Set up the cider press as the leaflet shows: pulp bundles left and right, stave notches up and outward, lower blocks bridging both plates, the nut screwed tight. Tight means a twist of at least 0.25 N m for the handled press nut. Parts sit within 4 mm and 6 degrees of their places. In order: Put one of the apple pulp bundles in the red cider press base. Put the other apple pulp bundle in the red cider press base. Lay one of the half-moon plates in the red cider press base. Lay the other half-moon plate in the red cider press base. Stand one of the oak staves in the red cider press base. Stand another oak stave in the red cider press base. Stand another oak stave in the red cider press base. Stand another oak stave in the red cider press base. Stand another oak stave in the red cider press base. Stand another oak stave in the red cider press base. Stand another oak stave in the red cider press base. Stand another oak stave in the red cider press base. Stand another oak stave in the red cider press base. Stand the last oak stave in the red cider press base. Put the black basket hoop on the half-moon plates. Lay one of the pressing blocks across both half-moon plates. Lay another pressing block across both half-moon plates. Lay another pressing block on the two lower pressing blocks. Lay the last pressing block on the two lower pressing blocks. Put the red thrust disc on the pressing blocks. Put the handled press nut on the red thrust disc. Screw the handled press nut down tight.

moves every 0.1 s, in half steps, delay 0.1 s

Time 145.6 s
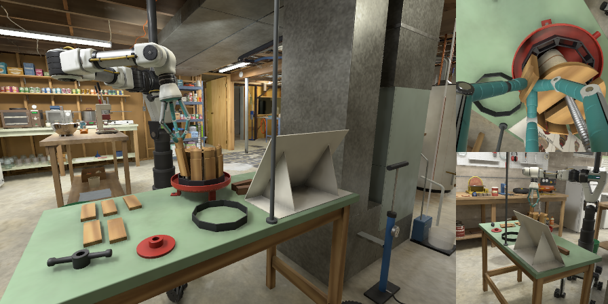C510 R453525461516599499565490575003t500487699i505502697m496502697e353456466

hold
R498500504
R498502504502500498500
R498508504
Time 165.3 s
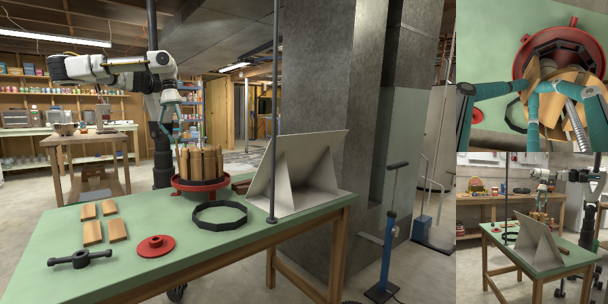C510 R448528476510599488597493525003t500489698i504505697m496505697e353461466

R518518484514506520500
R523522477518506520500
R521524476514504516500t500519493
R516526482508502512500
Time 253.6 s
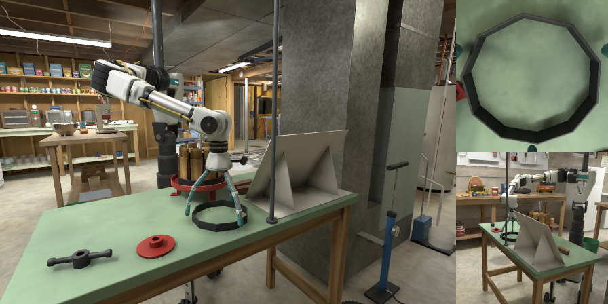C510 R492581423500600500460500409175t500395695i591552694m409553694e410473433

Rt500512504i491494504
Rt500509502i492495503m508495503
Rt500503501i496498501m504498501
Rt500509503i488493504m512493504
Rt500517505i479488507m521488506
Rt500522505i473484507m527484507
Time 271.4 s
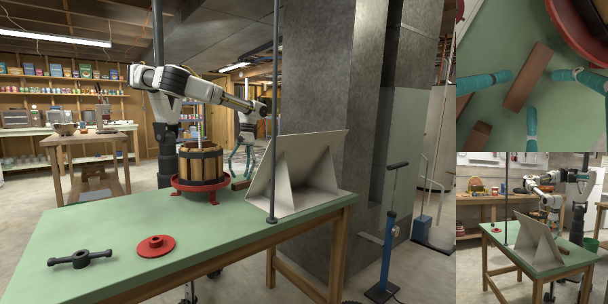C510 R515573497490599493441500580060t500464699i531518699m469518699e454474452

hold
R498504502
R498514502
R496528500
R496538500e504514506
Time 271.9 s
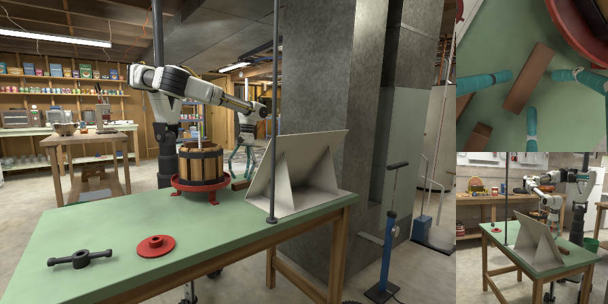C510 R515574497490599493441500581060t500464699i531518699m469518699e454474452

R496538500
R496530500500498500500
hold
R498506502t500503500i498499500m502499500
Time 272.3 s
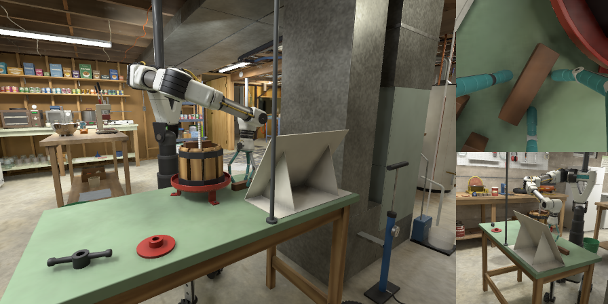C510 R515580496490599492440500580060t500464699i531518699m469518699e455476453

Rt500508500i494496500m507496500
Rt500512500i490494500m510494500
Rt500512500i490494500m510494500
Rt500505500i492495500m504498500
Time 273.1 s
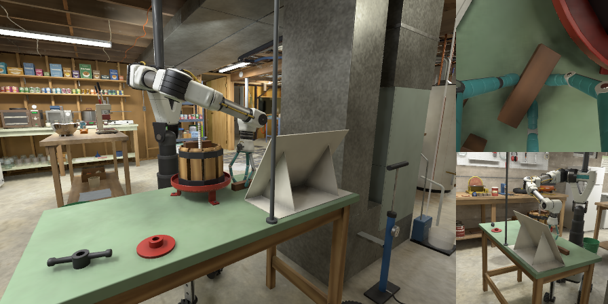C510 R515581496490599492440500580036t500474699i520513698m481513699e455477453

R500486502t500516495i489489496m511488496
R502470500t500515496i493488497m506488497
R508438498i494488497m505487497
R514408492500498500500
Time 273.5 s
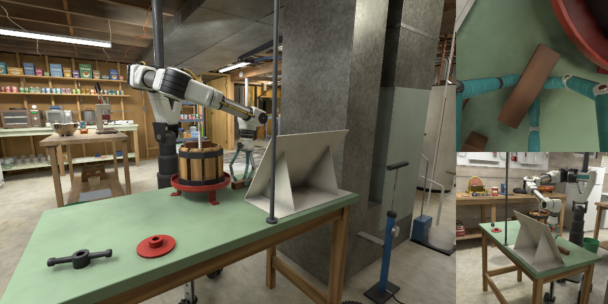C510 R515578496490599492440500580030t500475699i516512697m485512697e455476453

R518380484i496488498m504487498
R519362474500496502500
R511354460500496502500
R499354450i497488497m503487497
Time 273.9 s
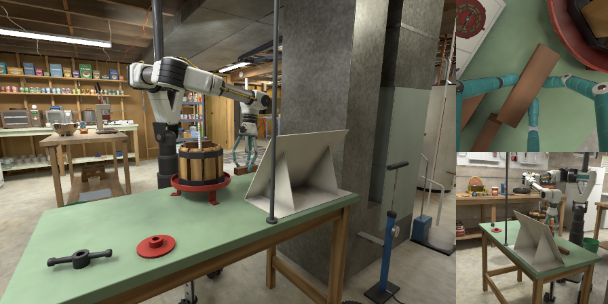C510 R518559493490599493439500579030t500474699i516512698m485511698e454468451

R481360438
R464368429i498488498m502487497
R442380423500502502500
R424390422500504502500i499488498e405450452
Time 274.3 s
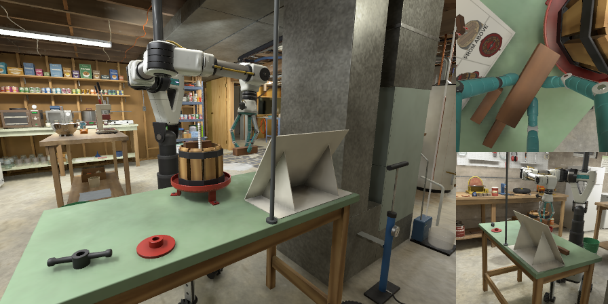C510 R515537482490599493438500579030t500473699i516511698m484510698e447457445

R404408428500508500500
R387424435500508500500
R371450451498510500500
R365474469498512502500
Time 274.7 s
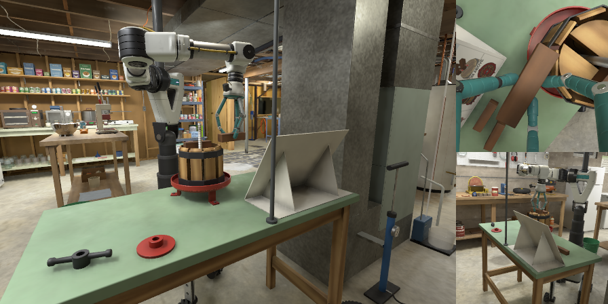C510 R499522470490599493441500581030t500473699i516510698m484510698e429450437

R372508497498512502500
R390530517500510502500
R421540528500508502500
R451536529
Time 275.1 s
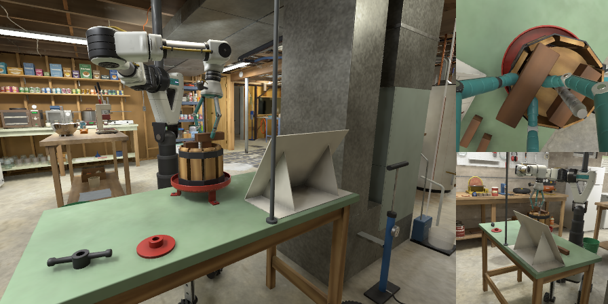C510 R479523468490599493446500584030t500473699i516510698m484510698e410451432

R478522519
R492510512
hold
R498498504
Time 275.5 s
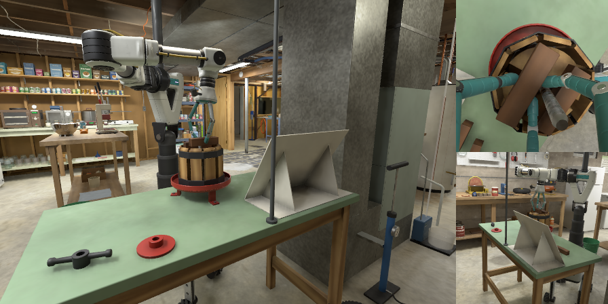C510 R474527471489599493448500585030t500473699i516510698m484510698e406453431

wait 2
R496502506
R494508508
R494520510498498500500e496502500
R494526510e498500500
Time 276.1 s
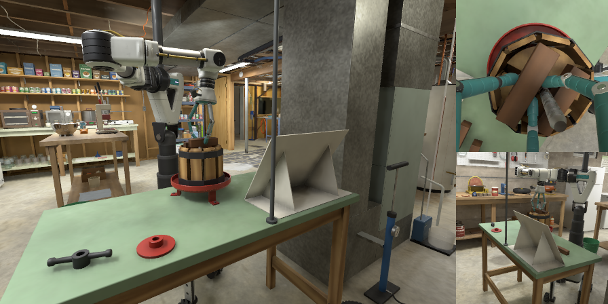C510 R474528472489599493448500585030t500473699i516510698m484510698e406454431

R496526508
R498518506
R500508504500500500500t500518495m501488498
hold
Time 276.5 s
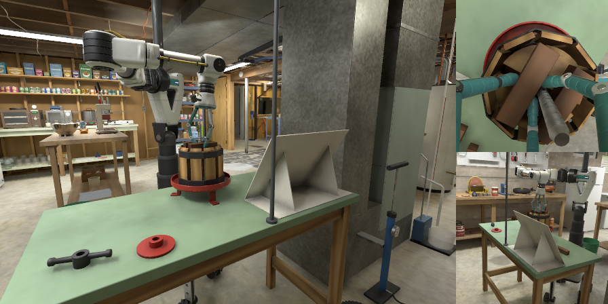C510 R473533472489599493447501585030t500473699i516510698m484510698e406454431

hold
Rt500514497i498493499m502493499
Rt500505499i500497500m500497500
Rt500499500i501500500m499500500
Rt500498500i501500500m499500500
Rt500498500i502500500m498500500
Rt500498500i503501500m497501500
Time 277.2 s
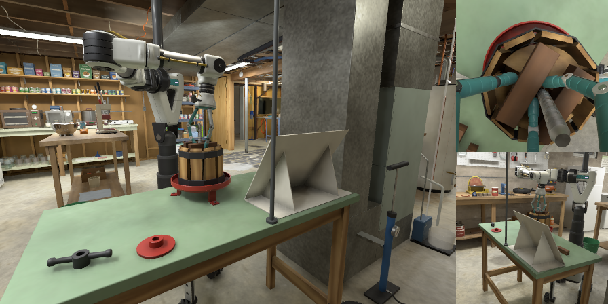C510 R473533472489599493447500585034t500471699i517512698m484512698e407454431

Rt500495500i508503500m492503500
Rt500495500i510504501m490505501
Rt500497500m491504501
Rt500501500
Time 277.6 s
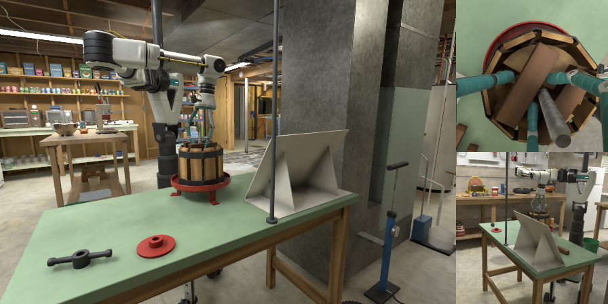C510 R473533472489599493447500585050t500465699i526515699m475515699e407454431

R498496502i502501500
R498486502t500501500
R500470502
R504446500
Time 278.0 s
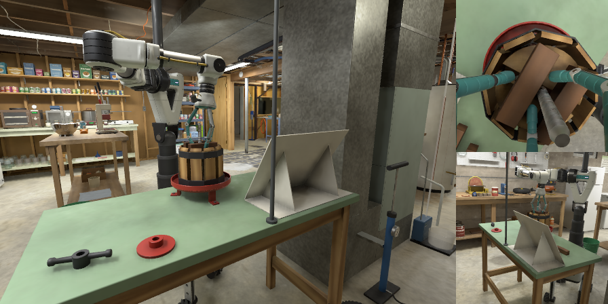C510 R473532472489599493447500585053t500467699i529517699m472517699e406454431

R512428494t500497500i503502500m497502500
R534428483500500498500
R563442471
R597474470502500496500
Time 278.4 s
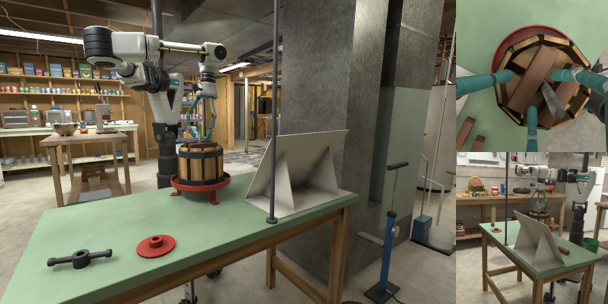C510 R476522470489599493447501585059t500464699i531518699m469518699e407451431

R625504477
R640534495502498496500
R646552515502498494500e611516531
R641564533502498492500e615522539
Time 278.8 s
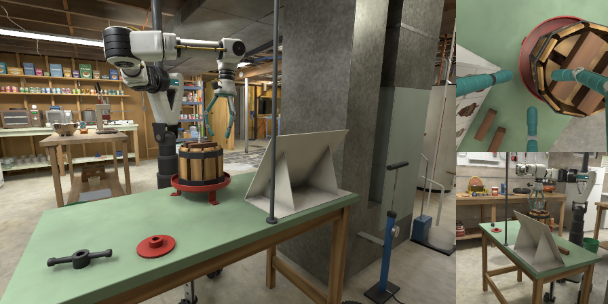C510 R497523467490599495447500585060t500464699i531518699m469518699e420450434

R637570547502500492500e611524545
R629576559502500492500e609538551
R624580567502498492500e609542559
R614586575502498492500
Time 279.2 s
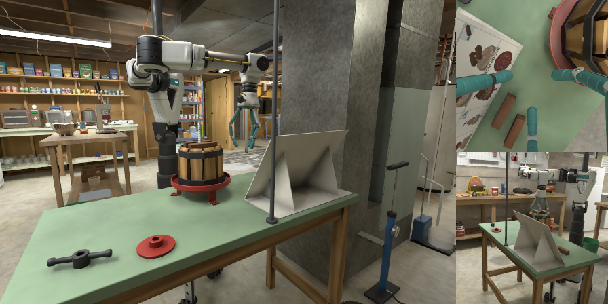C510 R520535474493600496446499584060t500464699i531518699m469518699e440454442

R606592577502498492500
R598602578502500492500
R590610576502500492500
R578616572502500492500
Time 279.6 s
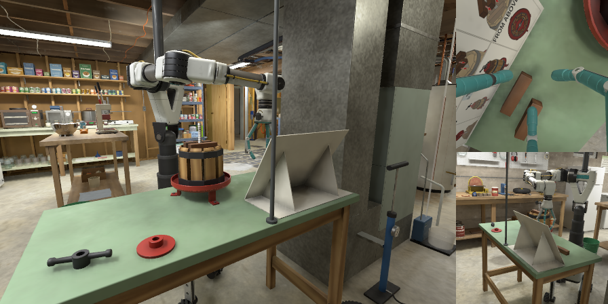C510 R538550486496600498446499584060t500464699i531518699m469518699e457462453

R567616564502498492500
R547598549
R531574535
R516540518500500496500
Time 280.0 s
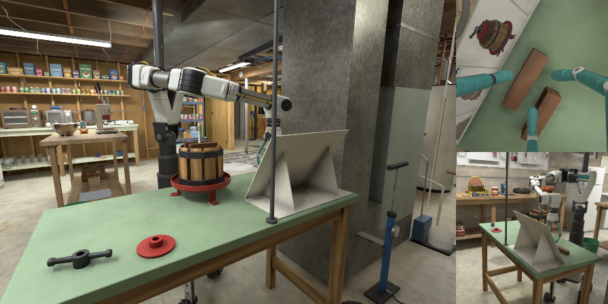C510 R549569496498600500445499584060t500464699i531518699m469518699e468473465

R506518508
hold
hold
hold
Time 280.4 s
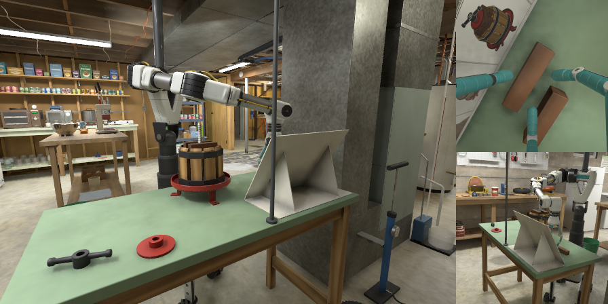C510 R550573498500600500445500584060t500464699i531518699m469518699e469477468

R500512502
R502528502
R502542502
R502542502
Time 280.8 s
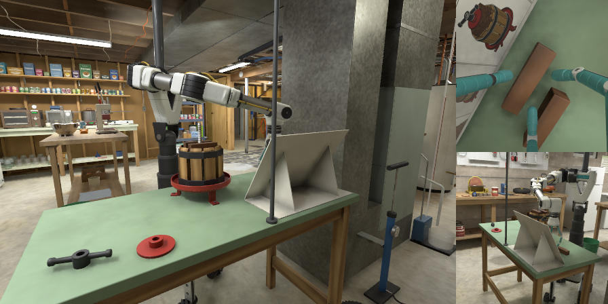C510 R551576497500600500445500584060t500464699i531518699m469518699e470478468

R500530502
R500514500500502498500t500503500i498499500m502499500
Rt500508500i493496500m506496500
Rt500512500i490494500m510494500
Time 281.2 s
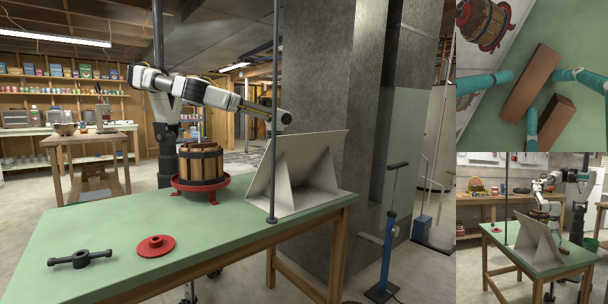C510 R551581497500600500445500584057t500466699i530518699m470518699e470481470

Rt500512500i490494500m510494500
Rt500501500i499499500m501499500
Rt500505498i495496498m505496498
Rt500511496i489492496m510492496
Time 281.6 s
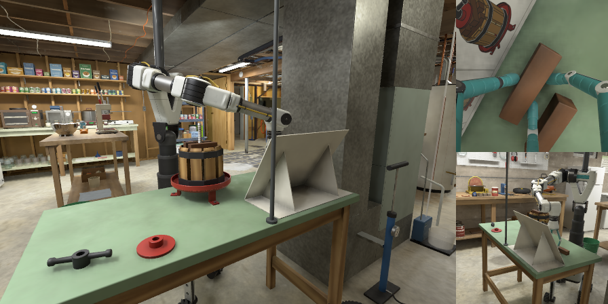C510 R551581497500600500446500584040t500473700i523514699m478514699e470481470

Rt500514496i486490495m514490495
R498496504i489490496m511490496
R498486504t500516496i493489498m507489498
R494470502500498500500t500515497i498489499m502489499
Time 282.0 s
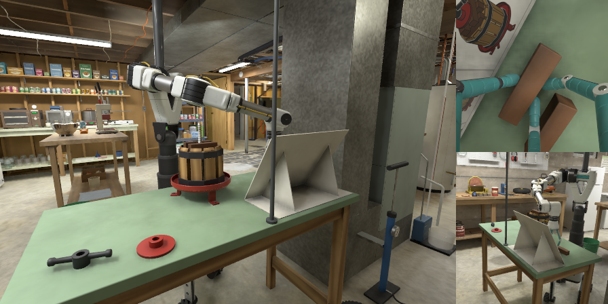C510 R551581497500600500446500584028t500474699i513512697m486512697e470481470

R486438500500494500500t500515496i492491497m508491497
R472410497500488500500
R450386493500474500500
R430374488500458500500
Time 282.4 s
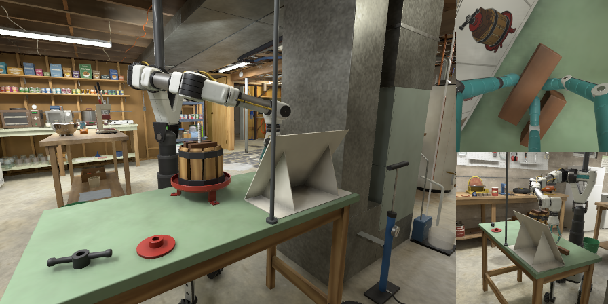C510 R548571497501600500442501582028t500475699i513512697m487512697e468477466

R412372484500440502500
R400376482500430502500
R390384479500424502500e414436426
R384392477500422502500
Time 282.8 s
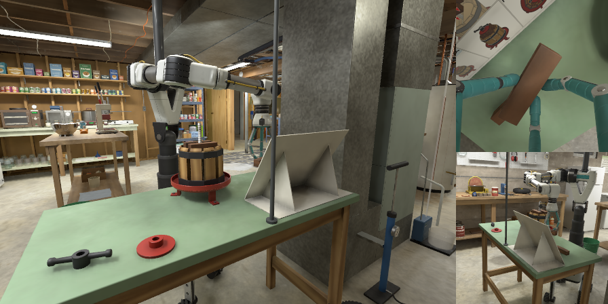C510 R534550494501600500419501559027t500475699i512512697m488512697e458466454

R379398477500420502500i494490497m506490497
R373404477498420504500
R371408477498420502500
R367412477500420504500
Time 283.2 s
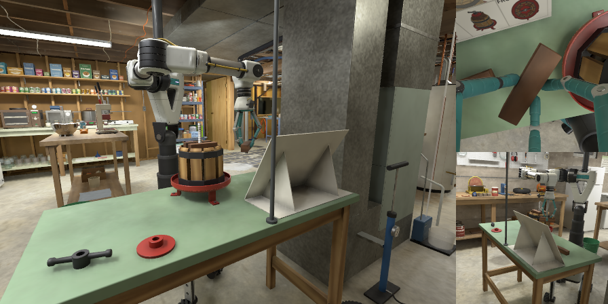C510 R514534489501600500402501517027t500475699i512512697m488512697e442456442

R363424475500420502500
R361436473500422504500
R367460469500428502500i495489497m505489497
R379482467500438504500
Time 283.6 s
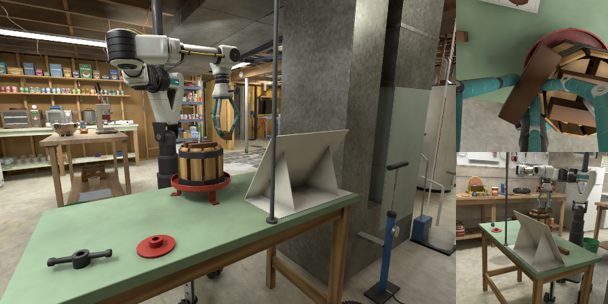C510 R492522485501600500404501472027t500475699i512512697m488512697e422452434

R405502472500454504500
R436510479500472502500
R466510491500486502500
R486504498
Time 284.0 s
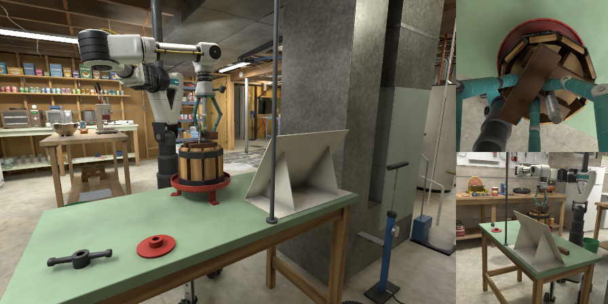C510 R477522480501600500414501449027t500474699i512512697m488512697e404453431

hold
hold
hold
R498502502500500496500
R496508500502500494500i495488497m505488497
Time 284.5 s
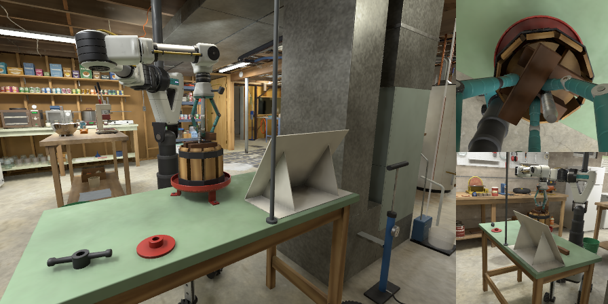C510 R476522479500600500415500448027t500474699i512512697m488512697e402454431

R494512500504500494500
R494514500
R496510502502500498500
hold
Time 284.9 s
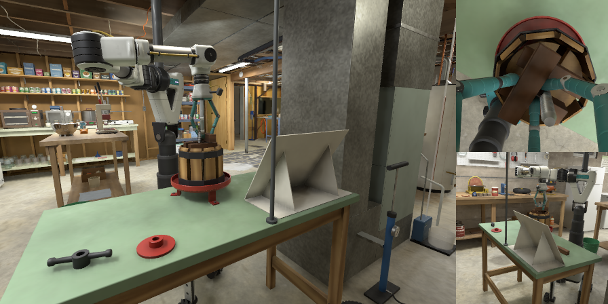C510 R475524479503600502415503448027t500474699i512512697m488511697e399455431

R498500502500500498500e486494500
hold
hold
hold
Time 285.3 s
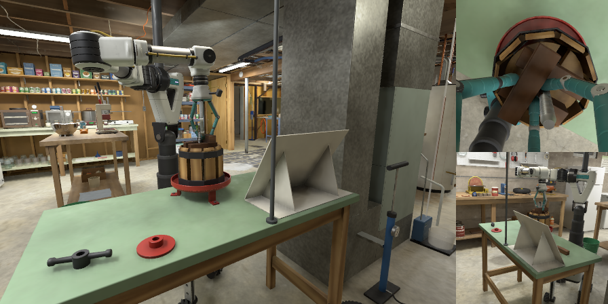C510 R475525479503600502415504448027t500474699i512511697m488511697e398454431

hold
Rt500508498i498494499m502495499
Rt500499500i500500501m500500501
Ri501500500m499500500
Rt500499500i502501500m498501500
R500498504t500499500i503501500m497501500
R500498504t500498500i503501500m497501500
Rt500493500i511504501m489504501
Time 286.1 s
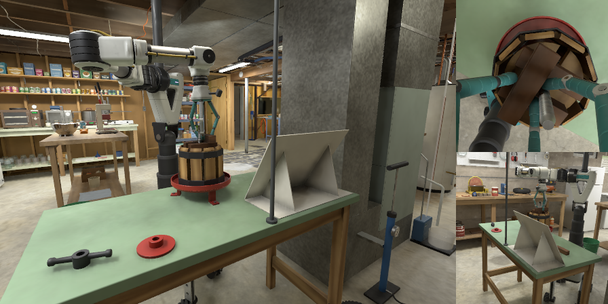C510 R475525479504600502415504448033t500471699i514513697m485513697e398454431

Rt500494500i512504501m488504501
Rt500498500i510503502m490503502
Ri505501501m495501501
R500492504t500502500i503500501
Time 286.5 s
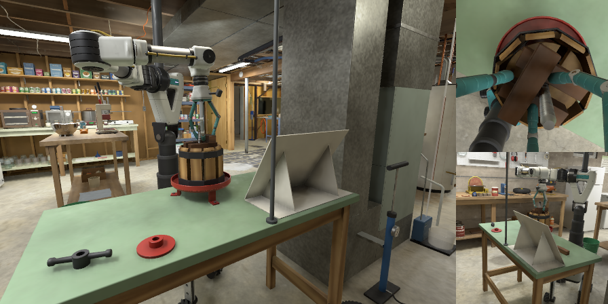C510 R475525479504600502415504448052t500465699i527517699m473517699e398454431

R500482504m499500500
R500464504
R504442504500502500500
R518432512500510500500t500497500i503502500m497501500
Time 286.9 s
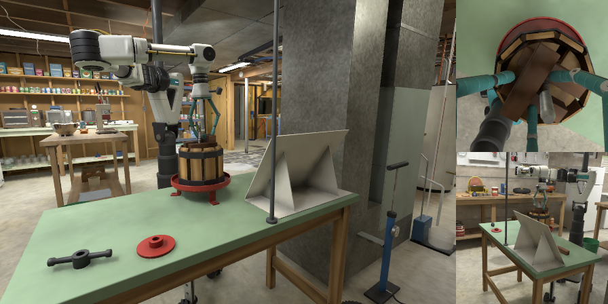C510 R475522479504600502415504448053t500467699i529517699m472517699e398453431

R541434523500520502500
R571456536500534502500
R599486548500546502500
R615518557500556502500
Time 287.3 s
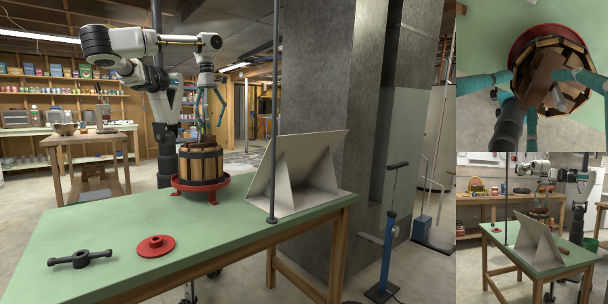C510 R483513482503600502409504459059t500464699i531518699m469518699e406450431

R621544563500560502500e631502533
R621562563500560502500e629510541
R619572563500560500500e623518547
R615578561500560500500e615528551
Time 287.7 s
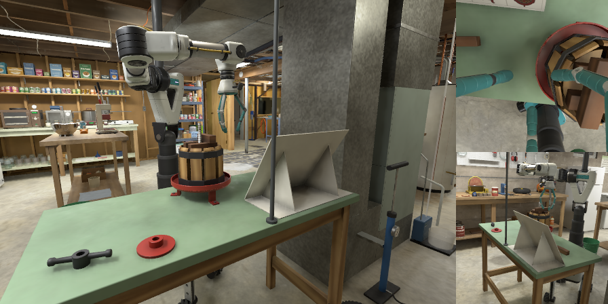C510 R503520492501600501400502492059t500464699i531518699m469518699e428449437

R613582559500562500500e605534552
R611586559500562500500
R609588557500560500500
R607592557500560498500
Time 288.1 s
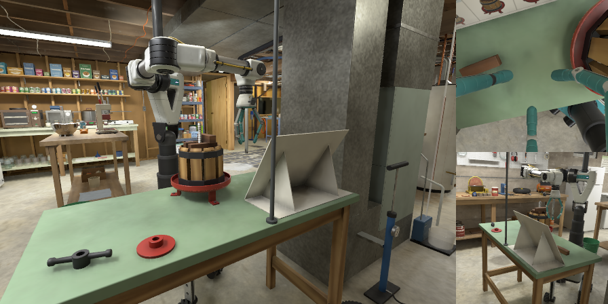C510 R522534501500600501404500527059t500464699i531518699m469518699e448454446

R605596556500560498500
R601600554498560498500
R597604552498558500500
R585606548498554500500
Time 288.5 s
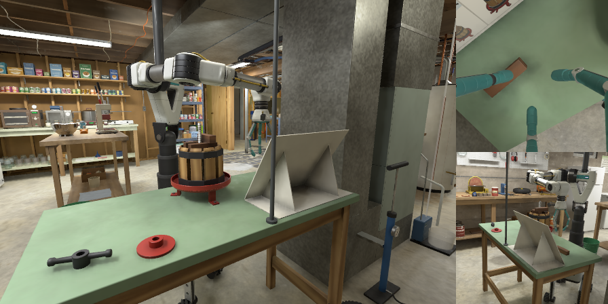C510 R539551510500600501419499558059t500464699i531518699m469518699e464462460

R573608542498548498500
R553596533498536498500
R535574523498522496500
R518546512500512496500
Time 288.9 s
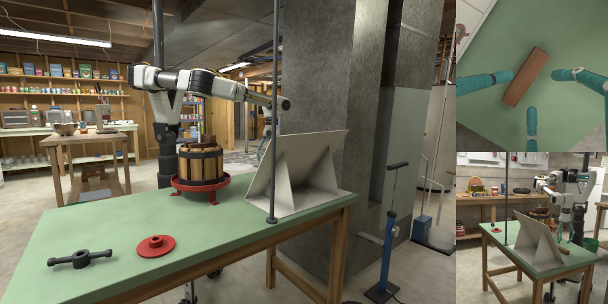C510 R551568517499600500437499577059t500464699i531518699m469518699e475473474

R508522506
R502508502500502498500
hold
R498498502
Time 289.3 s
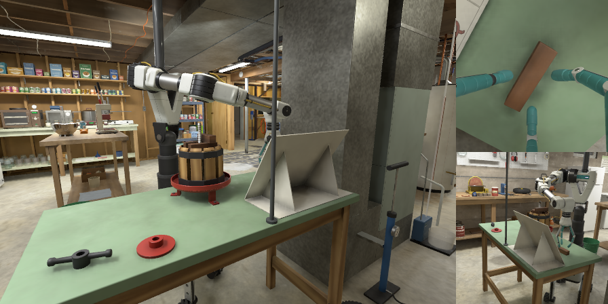C510 R553573518500600500439500580059t500464699i531518699m469518699e476477478

hold
R498500502
R498512502
R496528504
R496540504
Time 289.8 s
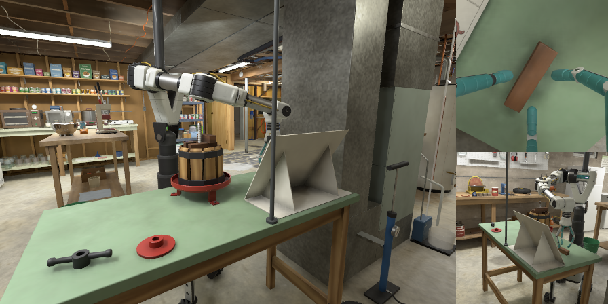C510 R553573518500600500439500579059t500464699i531518699m469518699e476477478

R496542502
R498530502500500500500
Rt500502500i498498500m502499500
Rt500508500i493496500m507496500
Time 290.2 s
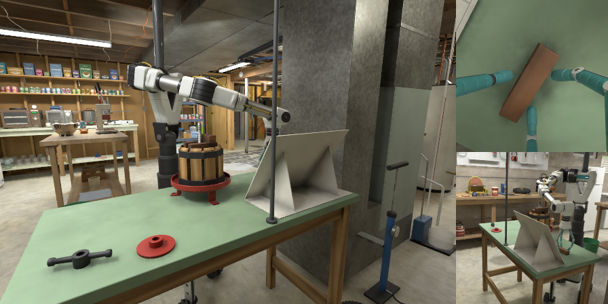C510 R552580518500600500439500579059t500464699i531518699m469518699e476481479

Rt500512500i490494500m510495500
Rt500512500i490494500m510495500
Rt500501500i498499500m501499500
Rt500504498i494496497m505496498
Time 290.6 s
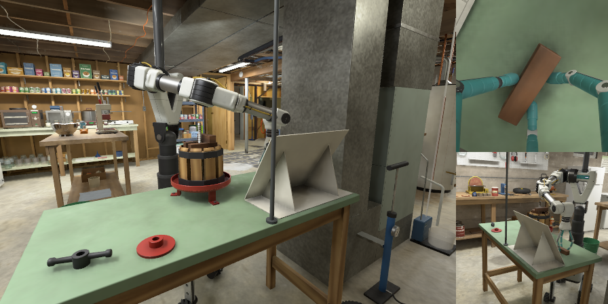C510 R553581518500600500439500579040t500474700i523514700m478514699e476481479

Rt500510496i488492495m510492496
Rt500513496i487491495m513491495
R498496502t500515496i490490497m512490496
R498484502t500516496i494490498m507490497
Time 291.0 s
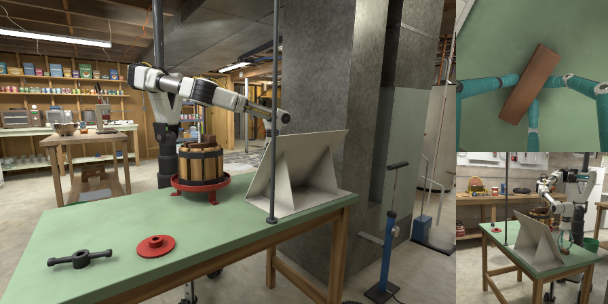C510 R553581518500600500439500579031t500474698i515512697m484512697e476481479

R494468502500502500500t500515496i496489498m504489498
R482436502500510500500t500514497i496488498
R466408503500518500500
R448380499500528500500i497488498m503488498
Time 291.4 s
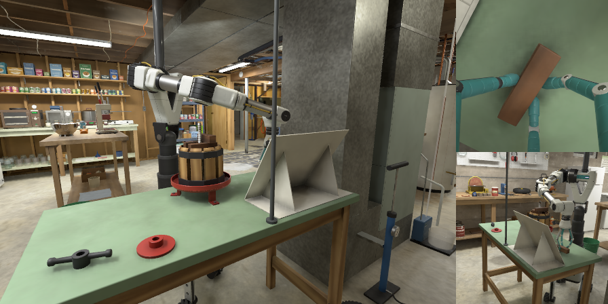C510 R552577518500600500440500580029t500474699i515512697m485512697e476479477

R434364492500534502500i490492496m509492497
R426358482500540502500e452420427
R425358472500542502500e446420429
R425360460500544502500
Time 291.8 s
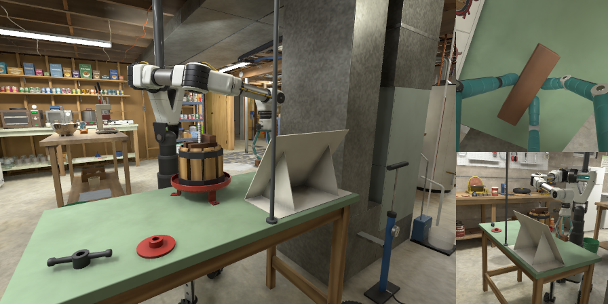C510 R542556516501600500455500590026t500474699i511511697m488511697e470467466

R423362450500544502500i498491498m503491498
R423368440500546502500
R420372432500546502500
R418380422502548502500
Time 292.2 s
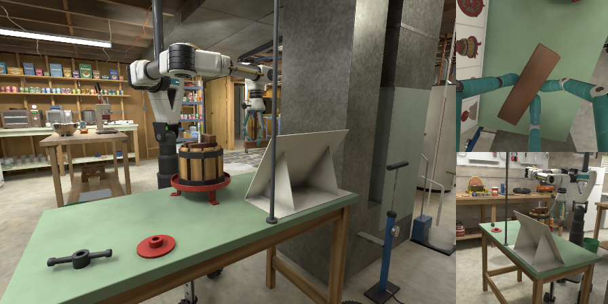C510 R530534508501600500479501598025t500474699i510511696m490511697e459455454

R414388416502548502500i495492497m505492497
R408398412500550502500
R400408410500550502500
R392420409500552502500e377474449
